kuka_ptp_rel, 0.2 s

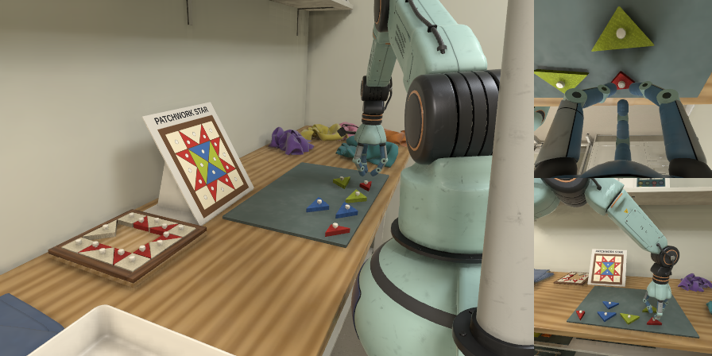R joints 69 55 74 6 50 48, 207 -581 65, -1 0 -100, -51 -86 0, 22, tips 0 -19 146, 16 9 147, -16 9 146. Torso joints 308. Base. Camera -2 550 419, 42 -85 -33, -90 -45 1

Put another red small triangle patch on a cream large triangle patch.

PTP_REL {A1 -0.14, A2 0.92, A3 0.44, A4 0.12, A5 -1.37, A6 -0.05}
GRIP(21.7)
